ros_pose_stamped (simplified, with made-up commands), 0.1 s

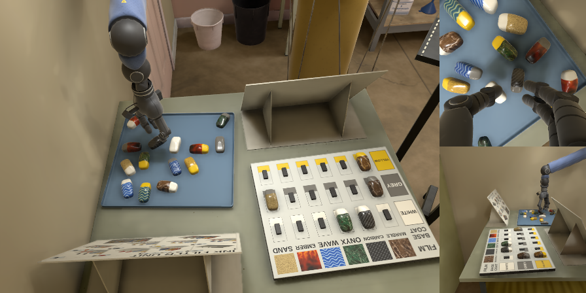R 629 -764 70, -1 0 -100, -76 -65 0, 40, tips 0 -32 177, 15 30 178, -15 30 178. Base. Camera 1342 -519 886, -61 -4 -79, 2 100 -6
pose: {position: {x: 0.6292, y: -0.7641, z: 0.0703}, orientation: {x: 0.908, y: -0.418, z: -0.003, w: 0.000}}
gripper: {position: 0.0398}
thumb: {thumb_x: 0.0000, thumb_y: -0.0319, thumb_z: 0.1765}
index: {index_x: 0.0152, index_y: 0.0304, index_z: 0.1778}
middle: {middle_x: -0.0152, middle_y: 0.0304, middle_z: 0.1780}
base: {forward: 0.0000, left: 0.0000, turn_left: 0.000}

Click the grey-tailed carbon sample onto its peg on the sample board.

pose: {position: {x: 0.6232, y: -0.7743, z: 0.0603}, orientation: {x: 0.893, y: -0.450, z: -0.004, w: 0.000}}
gripper: {position: 0.0399}
thumb: {thumb_x: 0.0000, thumb_y: -0.0326, thumb_z: 0.1766}
index: {index_x: 0.0152, index_y: 0.0296, index_z: 0.1777}
middle: {middle_x: -0.0152, middle_y: 0.0297, middle_z: 0.1779}
base: {forward: 0.0000, left: 0.0001, turn_left: 0.000}
